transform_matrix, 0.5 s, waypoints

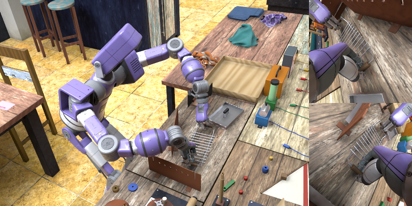R 633 -89 36, 35 -19 -92, -14 96 -25, 10, tips 15 33 124, 23 58 125, 6 59 125, -10 42 57. L 591 198 34, 28 28 -92, -14 96 25, 9, tips 15 -33 124, 24 -57 126, 7 -59 126, -10 -42 57. Base. Camera 1078 -996 1153, -45 66 -60, 85 51 -8
right matrix: -0.927 -0.140 0.348 0.633 -0.216 0.957 -0.192 -0.089 -0.306 -0.254 -0.917 0.036; gripper: 0.010; thumb: 0.015 0.033 0.124; index: 0.023 0.058 0.125; middle: 0.006 0.059 0.125; ring: -0.010 0.042 0.057
left matrix: -0.951 -0.140 0.276 0.591 -0.061 0.959 0.276 0.198 -0.304 0.246 -0.920 0.034; gripper: 0.009; thumb: 0.015 -0.033 0.124; index: 0.024 -0.057 0.126; middle: 0.007 -0.059 0.126; ring: -0.010 -0.042 0.057
base: 0.000 0.000 0.000

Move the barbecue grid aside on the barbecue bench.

right matrix: -0.927 -0.139 0.349 0.633 -0.216 0.957 -0.192 -0.089 -0.307 -0.253 -0.917 0.074; gripper: 0.000; thumb: 0.016 0.048 0.120; index: 0.022 0.050 0.122; middle: 0.006 0.051 0.122; ring: -0.010 0.041 0.057
left matrix: -0.951 -0.140 0.277 0.591 -0.061 0.959 0.276 0.198 -0.304 0.246 -0.920 0.072; gripper: 0.000; thumb: 0.016 -0.049 0.119; index: 0.022 -0.050 0.123; middle: 0.005 -0.051 0.122; ring: -0.011 -0.042 0.056
